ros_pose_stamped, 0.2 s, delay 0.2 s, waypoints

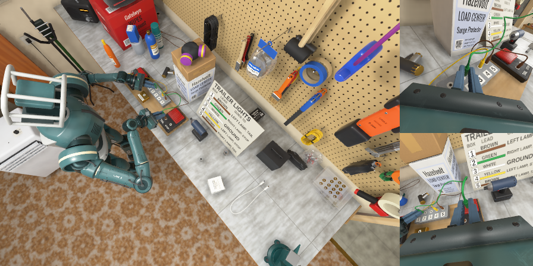R 483 -68 245, 80 29 -52, 33 -94 -3, 11. L 481 229 98, 84 -41 -36, -44 -90 -1, 11. Base. Camera 528 -578 1274, 11 30 -95, 94 -34 0
right_pose: {position: {x: 0.4831, y: -0.0682, z: 0.2449}, orientation: {x: -0.862, y: -0.139, z: -0.479, w: 0.092}}
right_gripper: {position: 0.0106}
left_pose: {position: {x: 0.4812, y: 0.2290, z: 0.0982}, orientation: {x: 0.804, y: -0.186, z: 0.552, w: 0.124}}
left_gripper: {position: 0.0107}
base: {forward: 0.0000, left: 0.0000, turn_left: 0.000}

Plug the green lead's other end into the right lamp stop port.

right_pose: {position: {x: 0.4829, y: -0.0681, z: 0.2455}, orientation: {x: -0.862, y: -0.139, z: -0.479, w: 0.092}}
right_gripper: {position: 0.0003}
left_pose: {position: {x: 0.4838, y: 0.2314, z: 0.0922}, orientation: {x: 0.804, y: -0.186, z: 0.552, w: 0.124}}
left_gripper: {position: 0.0002}
base: {forward: -0.0001, left: -0.0001, turn_left: 0.000}
